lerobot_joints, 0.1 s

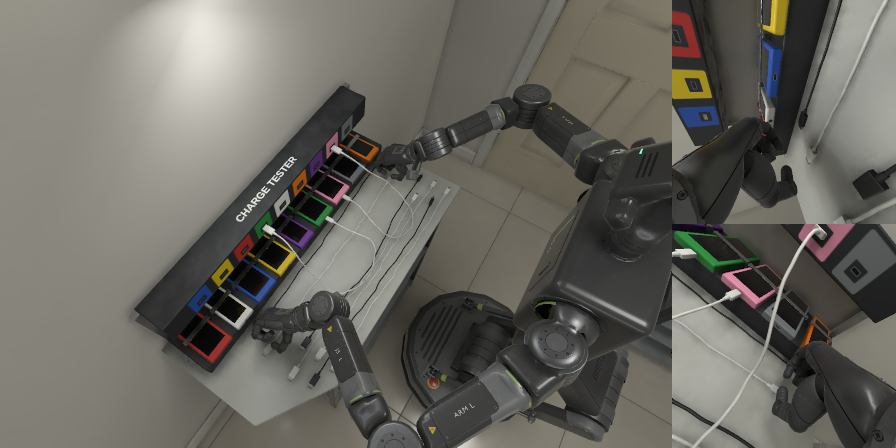R joints 76 39 -81 104 44 -73 63, 539 -130 35, 0 0 -100, 100 9 0, 5, tips 18 32 106, 18 62 108, 7 44 74, -10 41 66, -21 39 59. L joints 76 66 -86 101 23 -74 33, 533 480 51, 2 71 -71, -100 2 0, 12, tips 17 -28 107, 18 -66 108, 7 -44 74, -10 -40 66, -21 -39 60. Torso joints 275. Base. Camera 268 551 1049, 27 -39 -88, -83 -56 -1
{"right_j1.pos": 76.1, "right_j2.pos": 39.4, "right_j3.pos": -81.0, "right_j4.pos": 103.8, "right_j5.pos": 44.2, "right_j6.pos": -72.5, "right_j7.pos": 63.1, "right_grip.pos": 5, "right_thumb_x.pos": 17.6, "right_thumb_y.pos": 32.4, "right_thumb_z.pos": 106.3, "right_index_x.pos": 18.0, "right_index_y.pos": 61.6, "right_index_z.pos": 107.7, "right_middle_x.pos": 6.7, "right_middle_y.pos": 43.8, "right_middle_z.pos": 73.8, "right_ring_x.pos": -9.6, "right_ring_y.pos": 40.6, "right_ring_z.pos": 65.8, "right_little_x.pos": -21.3, "right_little_y.pos": 39.1, "right_little_z.pos": 59.5, "left_j1.pos": 75.7, "left_j2.pos": 65.5, "left_j3.pos": -86.3, "left_j4.pos": 101.1, "left_j5.pos": 23.2, "left_j6.pos": -74.3, "left_j7.pos": 33.2, "left_grip.pos": 12, "left_thumb_x.pos": 17.1, "left_thumb_y.pos": -28.2, "left_thumb_z.pos": 106.6, "left_index_x.pos": 17.8, "left_index_y.pos": -66.0, "left_index_z.pos": 107.8, "left_middle_x.pos": 6.6, "left_middle_y.pos": -44.0, "left_middle_z.pos": 74.3, "left_ring_x.pos": -10.0, "left_ring_y.pos": -39.9, "left_ring_z.pos": 66.3, "left_little_x.pos": -21.5, "left_little_y.pos": -39.3, "left_little_z.pos": 59.7, "t1.pos": 275.0, "forward.pos": 0.0, "left.pos": 0.0, "turn_left.pos": 0.0}

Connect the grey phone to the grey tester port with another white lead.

{"right_j1.pos": 75.9, "right_j2.pos": 39.0, "right_j3.pos": -81.0, "right_j4.pos": 103.4, "right_j5.pos": 43.9, "right_j6.pos": -72.8, "right_j7.pos": 63.6, "right_grip.pos": 6, "right_thumb_x.pos": 17.7, "right_thumb_y.pos": 32.0, "right_thumb_z.pos": 106.7, "right_index_x.pos": 17.9, "right_index_y.pos": 61.6, "right_index_z.pos": 107.6, "right_middle_x.pos": 6.6, "right_middle_y.pos": 43.6, "right_middle_z.pos": 74.5, "right_ring_x.pos": -9.5, "right_ring_y.pos": 40.6, "right_ring_z.pos": 65.4, "right_little_x.pos": -21.1, "right_little_y.pos": 39.1, "right_little_z.pos": 59.5, "left_j1.pos": 75.1, "left_j2.pos": 65.2, "left_j3.pos": -86.3, "left_j4.pos": 100.0, "left_j5.pos": 22.9, "left_j6.pos": -73.9, "left_j7.pos": 33.7, "left_grip.pos": 13, "left_thumb_x.pos": 17.0, "left_thumb_y.pos": -28.4, "left_thumb_z.pos": 106.5, "left_index_x.pos": 17.9, "left_index_y.pos": -65.2, "left_index_z.pos": 107.8, "left_middle_x.pos": 6.6, "left_middle_y.pos": -44.0, "left_middle_z.pos": 74.4, "left_ring_x.pos": -10.0, "left_ring_y.pos": -40.0, "left_ring_z.pos": 66.4, "left_little_x.pos": -21.4, "left_little_y.pos": -39.5, "left_little_z.pos": 59.9, "t1.pos": 275.1, "forward.pos": 0.1, "left.pos": 0.0, "turn_left.pos": 0.0}
